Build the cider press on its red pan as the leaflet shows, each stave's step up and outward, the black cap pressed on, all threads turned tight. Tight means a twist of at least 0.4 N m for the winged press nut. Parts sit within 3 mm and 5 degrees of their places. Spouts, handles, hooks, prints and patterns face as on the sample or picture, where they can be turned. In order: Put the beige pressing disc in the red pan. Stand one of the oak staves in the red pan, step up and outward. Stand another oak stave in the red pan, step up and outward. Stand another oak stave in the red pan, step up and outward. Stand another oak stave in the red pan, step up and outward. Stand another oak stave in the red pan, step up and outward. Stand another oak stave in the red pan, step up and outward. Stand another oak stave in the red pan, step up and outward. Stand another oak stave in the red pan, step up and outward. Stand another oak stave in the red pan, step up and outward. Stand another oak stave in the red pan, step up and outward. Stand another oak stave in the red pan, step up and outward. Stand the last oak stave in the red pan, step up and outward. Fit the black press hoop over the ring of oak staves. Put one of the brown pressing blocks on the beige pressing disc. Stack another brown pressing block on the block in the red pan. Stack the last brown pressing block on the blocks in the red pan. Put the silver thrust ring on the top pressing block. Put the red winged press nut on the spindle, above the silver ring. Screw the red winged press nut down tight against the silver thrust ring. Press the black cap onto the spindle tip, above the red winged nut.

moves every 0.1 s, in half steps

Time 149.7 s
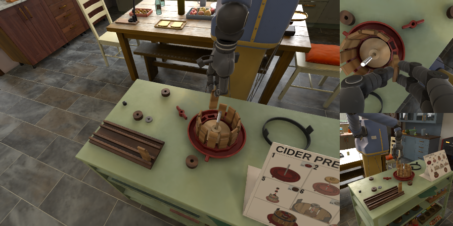C550 R537613369498600507486493599003t500485677i515512678m485509678e466485433

R503562502498492499500e494538481
R503536502
R503514502
hold
R502498501
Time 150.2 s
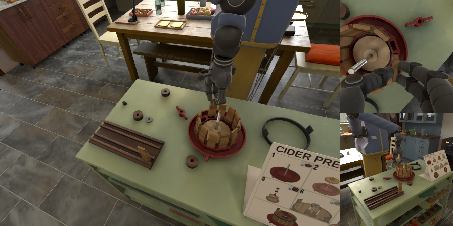C550 R537623369498600506483494598003t500485677i515512678m485509678e465490430

hold
hold
hold
R502500501
R502502501
R500506500500502500500
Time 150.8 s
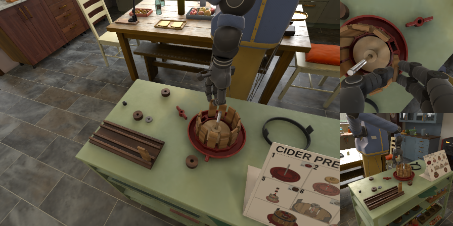C550 R537624369499600506483494598003t500485677i515512678m485509678e465490430

R502506501
R502506501
R503506500
R504506501
R503506502
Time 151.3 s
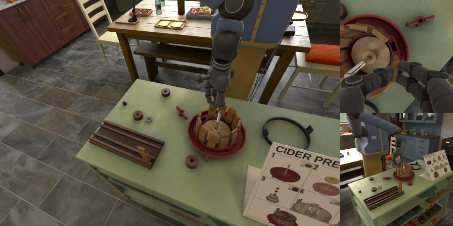C550 R537626369499600506484494598003t500485677i515512678m485509678e465492429

R502506501
R502508501
R504508501
R504506501
R502506501
